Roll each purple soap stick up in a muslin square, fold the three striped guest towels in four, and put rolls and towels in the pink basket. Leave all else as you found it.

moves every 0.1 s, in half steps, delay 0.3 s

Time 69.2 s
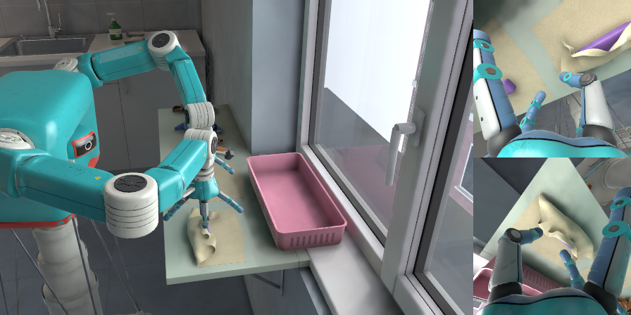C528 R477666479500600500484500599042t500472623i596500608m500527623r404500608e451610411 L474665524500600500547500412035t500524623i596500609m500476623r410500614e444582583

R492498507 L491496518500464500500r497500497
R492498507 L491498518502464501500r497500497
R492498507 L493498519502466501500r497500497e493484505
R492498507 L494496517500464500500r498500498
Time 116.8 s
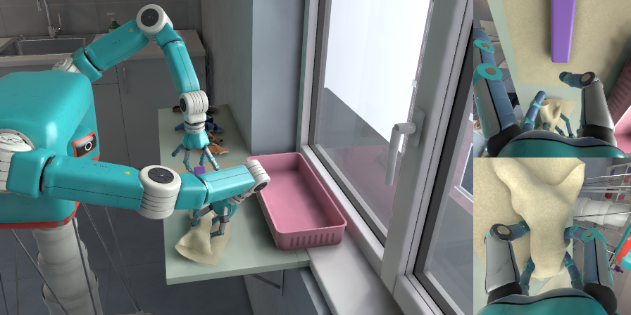C528 R473685496431572503452451573059t500455622i528500621m500527621r454500622e454629451 L467667551500600500558500581035t500524623i596500609m500476623r408500612e436565594

hold
Rt500502501r506500501
Rt500503502
Rt500505502
Rt500506501r507500500
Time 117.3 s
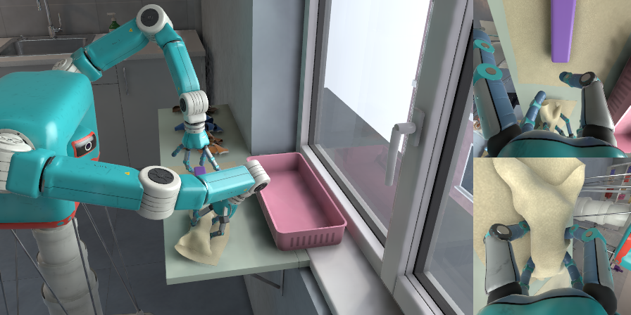C528 R473685496431572503452451573059t500455622i528500621m500527621r454500622e454629451 L467667551500600500558500581035t500524623i596500609m500476623r408500612e436565594

Rt500507500r508500499
Rt500508499
hold
hold
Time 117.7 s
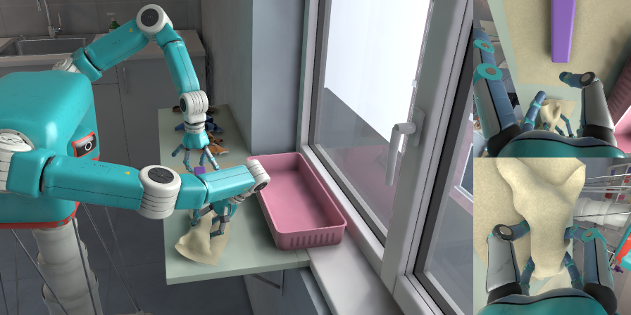C528 R473684496431572503452451573059t500455623i528500621m500527621r454500623e454629451 L467667551500600500558500581035t500524623i596500609m500476623r408500612e436565594

hold
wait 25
Rt500502499i496500501m500496501r505500500
hold
Rt500503498i497500501m500497501
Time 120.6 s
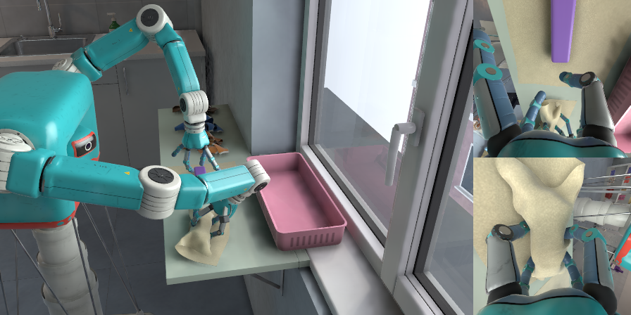C528 R473684496431572503452451573058t500455623i528500621m500527621r454500623e454629451 L467667551500600500558500581035t500524623i596500609m500476623r408500612e436565594

Rt500504499i497500501m500497501r503500500
Rt500505499
Rt500504501m500496501
Rt500501501i497500499m500495499
